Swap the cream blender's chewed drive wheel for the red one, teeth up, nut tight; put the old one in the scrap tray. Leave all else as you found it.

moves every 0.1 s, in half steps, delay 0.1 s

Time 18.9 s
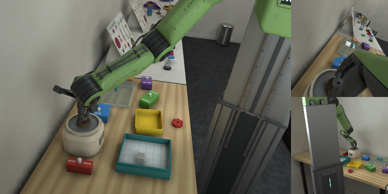C533 R456635420480598504506497600026t516527624i523568625m506567625r490540566e516571441

R496498500506394477500t501516495m500492497
R496500498510394481500t501518495i499492498m500491497r500500497
R498500498515396485500t500520494i499491498m500490497r500500497
R500500496517396488500t500521493i499491497m500490496
R500500496519396492500t500519494m499491496r500500497
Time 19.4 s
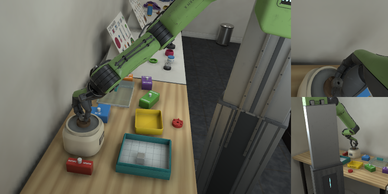C533 R456635421500600502421499562021t517528624i523564625m506564625r490540562e519566461

R502500496520394496500t499515496i499494498m499492497
R504500496522394502500t499511497i500496499m500495498r500501497
R504500496523396506500
R504500498523396510500t499509498i500496500r500501498
R506500499523396514500t499508498i499497500m500495498r500501499
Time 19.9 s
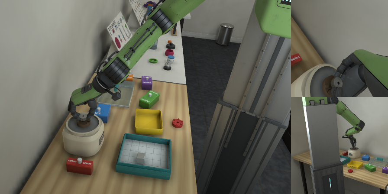C533 R456635420491598519404497471021t516528624i524564625m506564625r490541557e519557476

R506502499522396518500i499498499m500496498r500501499
R508502503518400522500t498506498i499499499m500497498r500501499
R506500503514422521500t498505499m500498499r500501500
R502500504507450515500t499504499i500499500r500500501
R500500500500490504500t500501500i500499500m500499500r500500501
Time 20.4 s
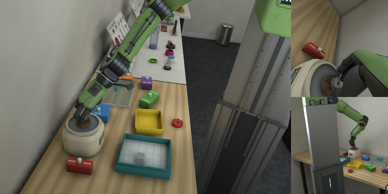C533 R457635420458590515462497407023t516527624i524564625m506564625r490543556e517547484

R498500498495526492500t500499500i501500500m500501500r500499500
R494500497490564481500t500498500i500501500m500502500
R492500497484592477500t500497500i500503500m500504500
R492498499480604480500t500496500i499504500m500505500
R494498499476604484500t500495500i500507500m500507500r500499504
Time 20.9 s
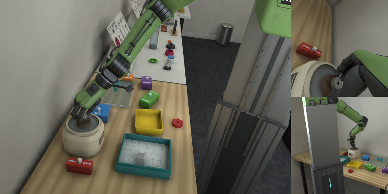C533 R456635420472594520434497425027t516524624i524566625m506566625r490542556e518551482

R494496501477604488500t499497500i500506500r500499505
R494498503477604492500r500498506
R494498505478606496500r500499506
R496498504480604502500
R498496504480604506500
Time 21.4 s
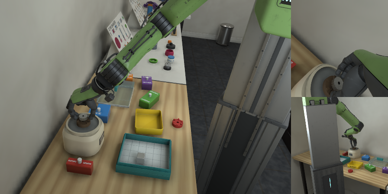C533 R456635420499599512401498511038t515520624i524573625m506573625r490540563e520561470

R501498506483604510500
R503498506485606513500r500500501
R502498504490606517500
R502498502492604521500
R504500500496604526500t500504500i500496500m500496500
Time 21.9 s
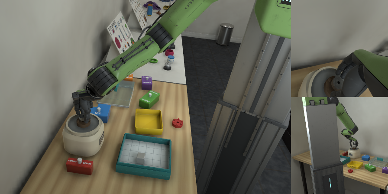C533 R456635420493600498452499588039t515520624i524573625m506573625r490540566e519569453

R506500499501604530500t500505500m500495500
R506500497505600532500t500505500i500496500m500495500
R504498496507578528500t500504500i500496500m500495500
R502498496506552522500t500504500i500496500m500496500
R502498500503526512500t500499500i500501500m500499500
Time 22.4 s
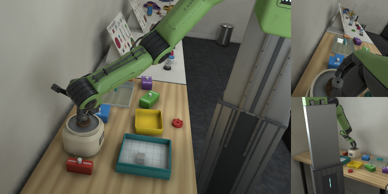C533 R456635420472595514538497592028t515525624i524568625m506568625r490540566e514570434

Rt500505499i499498500m500498499r500500499
R500500500500502500500t501512496i499495498m500494497r500500497
Rt502522493i499489497m499489496
Rt502518495i499491498m499491497r500500497
R500500500500496498500t502517495r500500497
